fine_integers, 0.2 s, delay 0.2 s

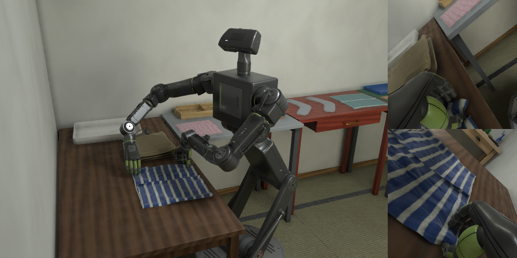R 472 -290 15, 1 1 -100, 27 96 1, 32, tips 15 24 124, 21 70 125, 4 70 125, -13 70 122, -28 72 109. L 223 -203 15, -1 0 -100, 27 96 0, 32, tips 14 -23 124, 21 -71 125, 4 -70 125, -13 -70 122, -28 -72 109. Base. Camera 1174 1239 899, -53 -76 -37, -82 58 -1
47216,-28973,1471,4322,31048,103,3167,1510,2360,12416,2081,7039,12536,414,7015,12492,-1269,6971,12172,-2780,7189,10924,22262,-20266,1480,-4199,-31062,38,3228,1449,-2347,12426,2091,-7102,12548,413,-7048,12519,-1271,-6999,12197,-2766,-7193,10914,0,0,0

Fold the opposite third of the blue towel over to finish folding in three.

47149,-28991,1109,4310,31082,58,452,1632,4265,11996,2079,6003,12353,414,6503,12396,-1270,6439,12174,-2784,6651,10924,22345,-20117,1181,-4183,-31053,38,547,1617,-4243,12032,2090,-6105,12324,414,-6503,12392,-1272,-6370,12199,-2760,-6683,10911,4,4,-3
